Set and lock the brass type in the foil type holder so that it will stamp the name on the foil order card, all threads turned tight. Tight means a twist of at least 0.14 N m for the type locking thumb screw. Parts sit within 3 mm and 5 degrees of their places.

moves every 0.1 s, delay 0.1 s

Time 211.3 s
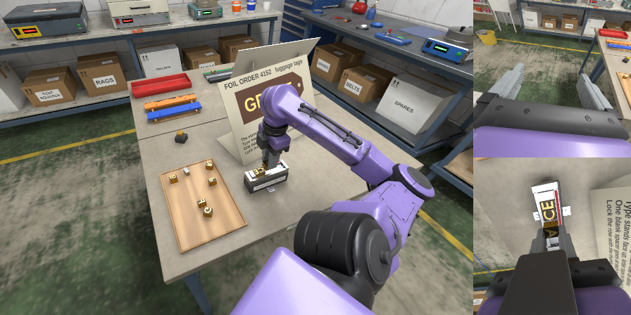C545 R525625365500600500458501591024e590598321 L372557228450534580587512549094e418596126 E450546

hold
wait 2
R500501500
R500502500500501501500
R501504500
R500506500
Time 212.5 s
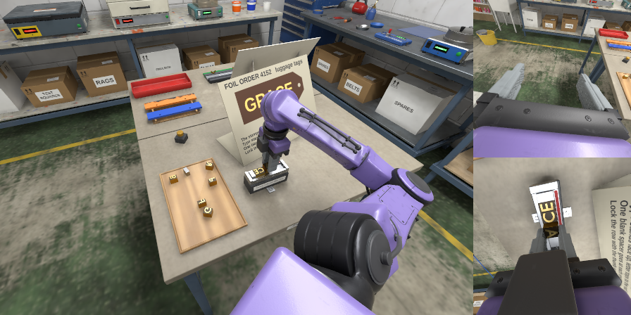C545 R525629365500600500459500591024e590601320 L372557228450534580587512549094e418596126 E450546

R500507500
R500506499
R499504499
R498502499
R497500499
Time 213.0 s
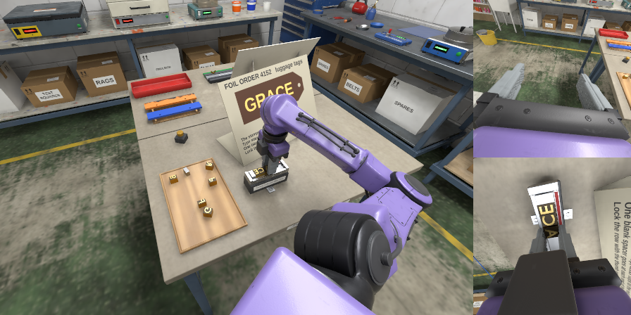C545 R525631365500600500459500591024e590602319 L372557228450534580587512549094e418596126 E450546

R497500499
hold
hold
R500500500
hold
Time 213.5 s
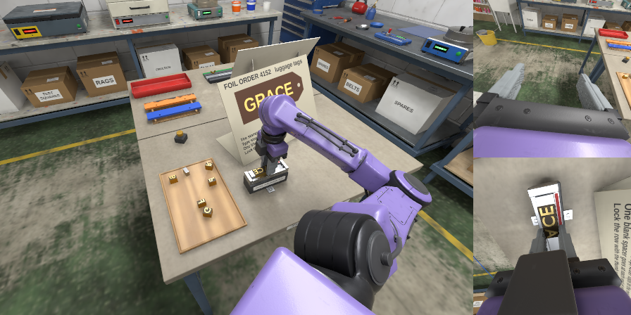C545 R524631365500600500459500591024e589602319 L372557228450534580587512549094e418596126 E450546

hold
R499500500500500500500
hold
hold
R499500499500500500513
hold
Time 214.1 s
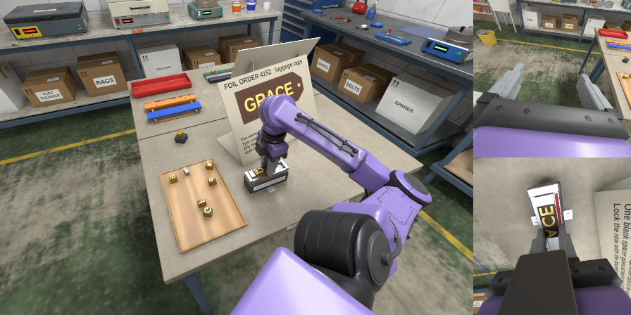C545 R524631365500600500459500591026e590602320 L372557228450534580587512549094e418596126 E450546

hold
hold
R500493501500501500500
R498480501500503500500
R487472503500514500500
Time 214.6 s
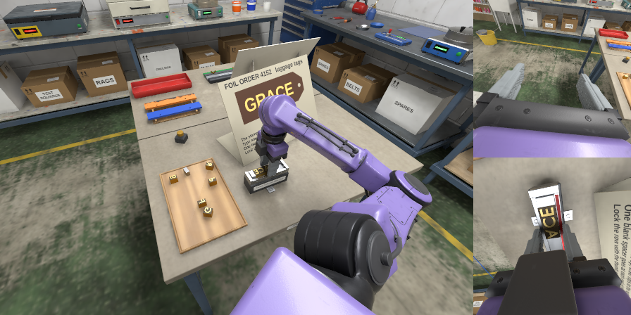C545 R524630365500600500460500592037e590600320 L372557228450534580587512549094e418596126 E450546

R470473507500532500500
R456483510500548500500
R452493512500556500500
R454500512500559500500
R457503511500559501500
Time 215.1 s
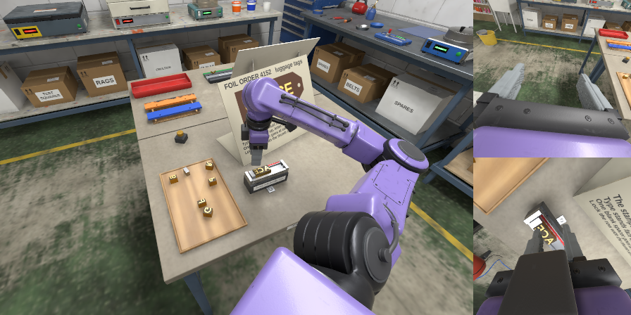C545 R510622369501600500517500599037e582582335 L372557228450534580587512549094e418596126 E450546

R459504510500560501500
R460504510500559501500
R459505511500559500500
R458506511500559500500
R456510511500558500500
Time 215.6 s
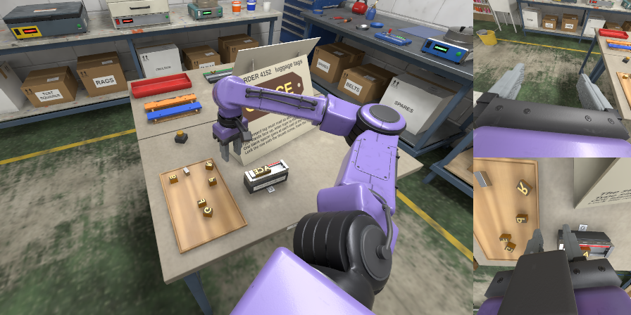C545 R491624373501600499588499548037e567569345 L372557228450534580586512549094e418596126 E450546

R455515511501555501500
R462519510501544501500
R474523507501529501500
R487520504501516501500
R496513502
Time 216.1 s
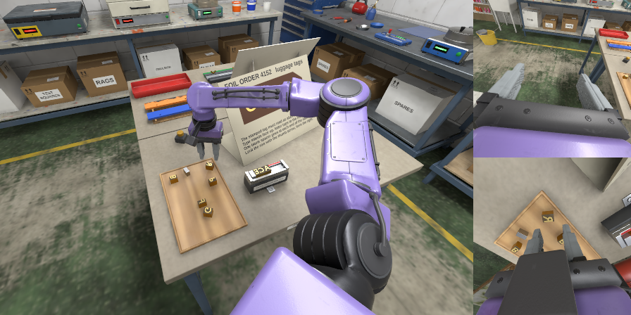C545 R475631377501600499598499482037e552562349 L372557228450534580587512549094e418596126 E450546

hold
hold
hold
hold
R501510500500499500500
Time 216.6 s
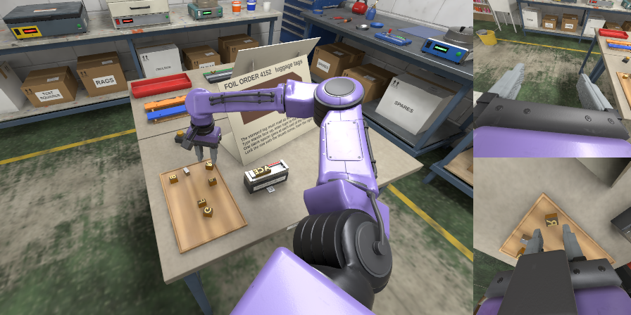C545 R474633377500600500598500478037e552562349 L372557228450534580587512549094e418596126 E450546

R502520501
R502525500499499500500
R500522501
R500515500
R500508500
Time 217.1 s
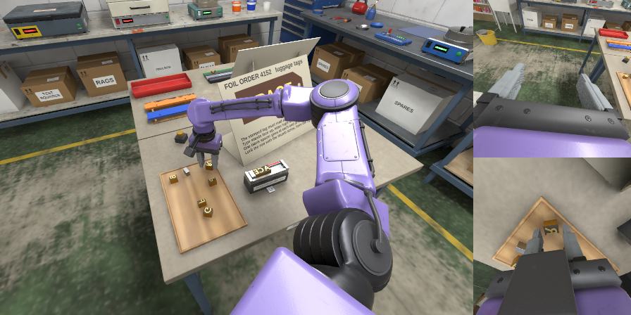C545 R475642378500600499598499479037e550564350 L372557228450534580587512549094e418596126 E450546

hold
hold
hold
R500500500500500500463
hold
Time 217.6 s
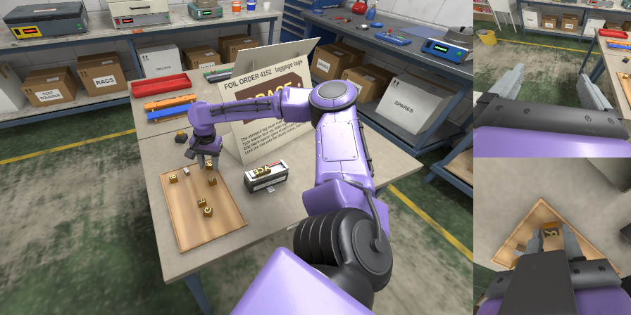C545 R475643378500600499598500479025e550564350 L372557228450534580587512549094e418596126 E450546

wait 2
R500497500
R500485500500499501500
R501469500500495501500e509496497
R510452498500479500500e520497494
R520444496501461500500e527501492
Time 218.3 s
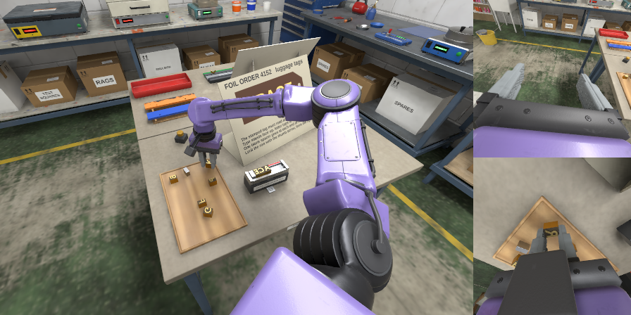C545 R475636378499600500599501483024e554563349 L372557228450534580587512549094e418596126 E450546

R534452493501447500500
R545466492500441499500
R551481491500438499500
R552490492500438499500
R551496491500438499500
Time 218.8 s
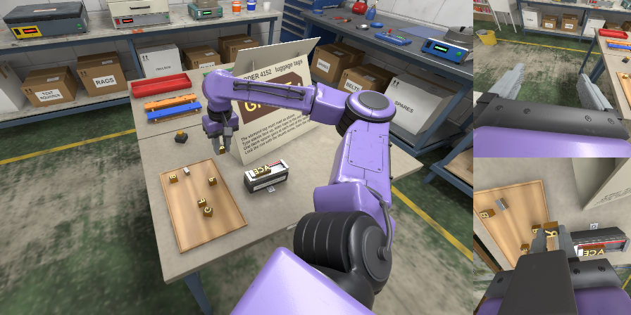C545 R492619375499600500580501560024e572572342 L372557228450534580587512549094e418596127 E450546

R551498490500438499500
R553500490500437499500
R556501490500438499500e531540467
R559505490500442499500
R558510489500450499500
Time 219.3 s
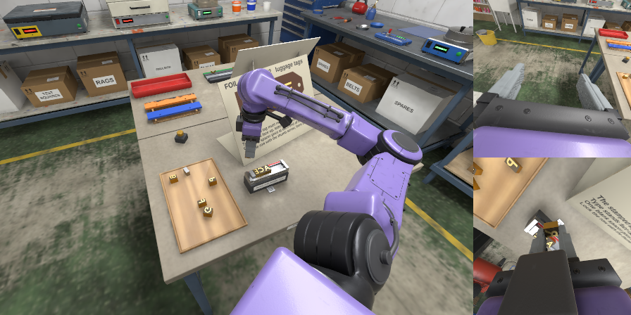C545 R515619370499600500498500600024e587590329 L372557228450534580587512549094e418596126 E450546

R544515491500466499500e519528466
R527518495500482499500e512518476
R512514498500493499500
hold
hold
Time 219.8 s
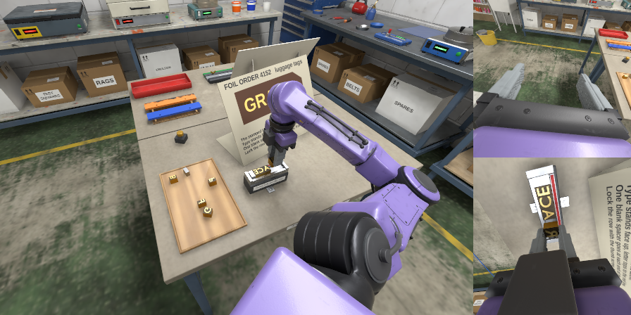C545 R530625368500600499459500591024e592599319 L372557228450534580587512549094e418596126 E450546

hold
hold
R500500499
R500502499
R501503499
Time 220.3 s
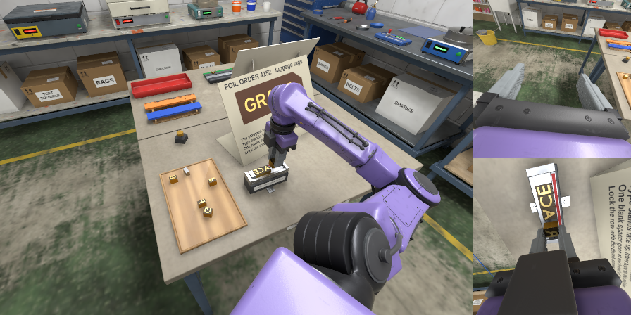C545 R530626368500600500459500591024e592599318 L372557228450534580587512549094e418596126 E450546

R501505500
R500506500
R500507500
R500506500
R500506500
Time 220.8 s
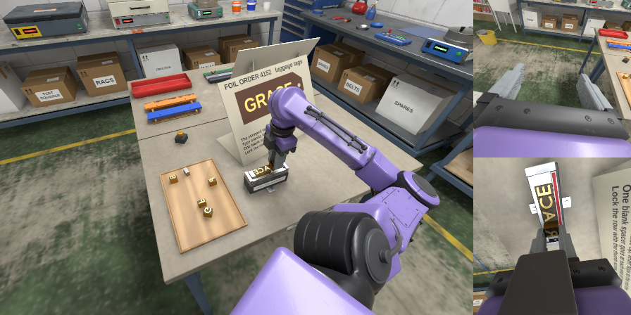C545 R530628368500600499459500591024e592601317 L372557228450534580587512549094e418596126 E450546

R500506500
R500507500
R500507499
R500505499
R499503499
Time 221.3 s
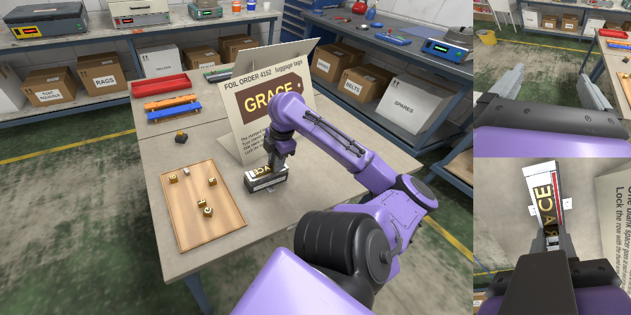C545 R530631367500600500459500591024e592603316 L372557228450534580587512549094e418596126 E450546

R498501499
R497501498
hold
hold
hold
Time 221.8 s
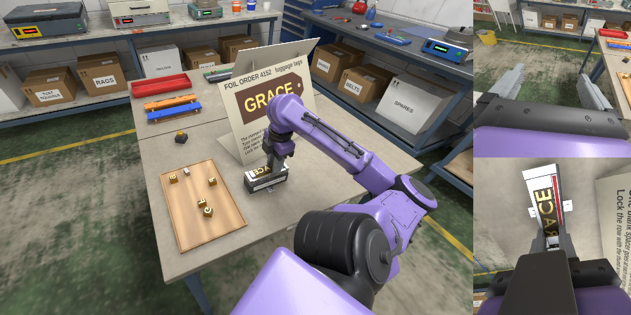C545 R529632367500600500459500591024e591603317 L372557228450534580587512549094e418596126 E450546

R499500499500500500514
hold
R500500500
hold
R500496500
R499483499500502500500
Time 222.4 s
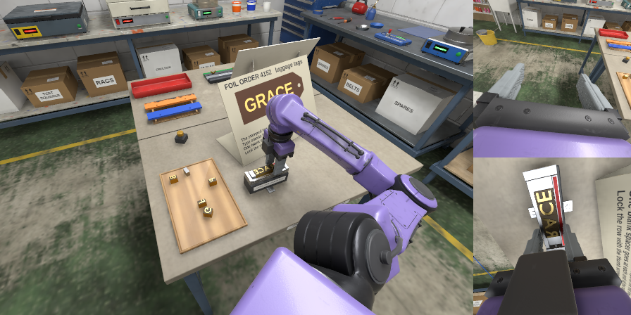C545 R529632367500600500459500591038e591602317 L372557228450534580587512549094e418596126 E450546

R492472494500508500500
R476471483500525500500
R460479472500541500500
R451490466499553500500e490469525
R451498466499557500500e485473526
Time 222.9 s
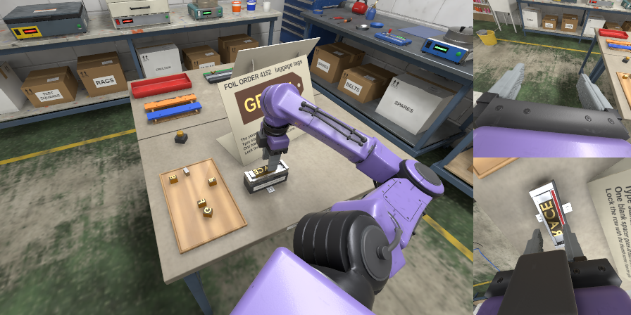C545 R520622361500600501491499600038e590590324 L372557229450534580587512549094e418596127 E450546

R454503468499559500500e482476526
R457504470499559500500
R457505470499559501500
R457505470500559501500
R455506469500560501500
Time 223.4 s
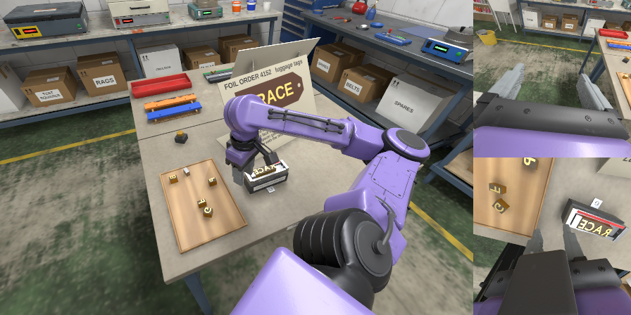C545 R500623347501600500573500569038e580579336 L372557228450534580586512549094e418596126 E450546

R454507468500558500500
R453513467499554501500
R457518470499546501500
R469522479500532501500
R483522489500518501500
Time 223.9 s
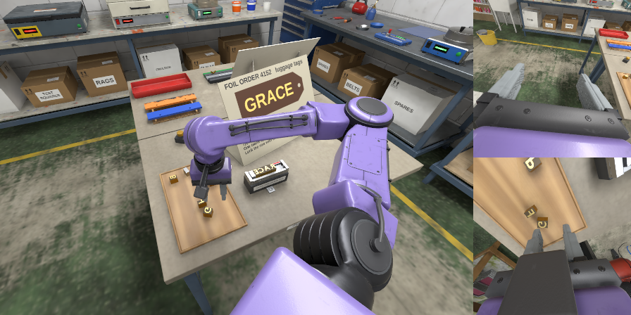C545 R480629333501600500600499494038e561568347 L372557228450534580586512549094e418596126 E450546

R494515496
R499507500
hold
hold
hold
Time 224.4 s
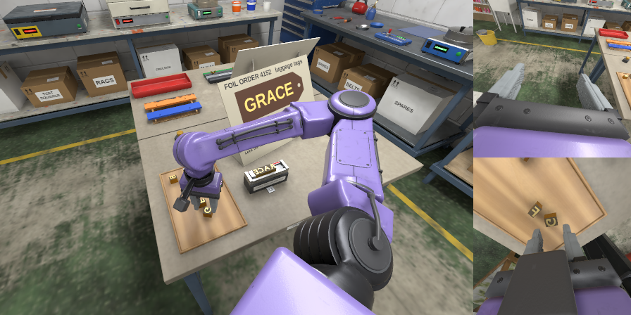C545 R477633331500600500599500484038e559568348 L372557228450534580587512549094e418596126 E450546

R500511501
R500521501500499500500
R500526501
R500521501
R500514500
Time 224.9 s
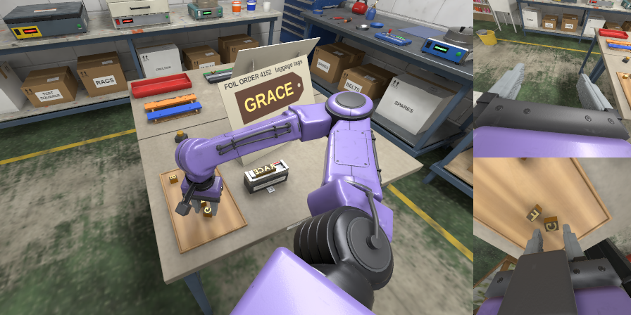C545 R477639332500600500599500485038e558569348 L372557228450534580587512549094e418596126 E450546

R500508500
hold
hold
hold
R500500500500500500462
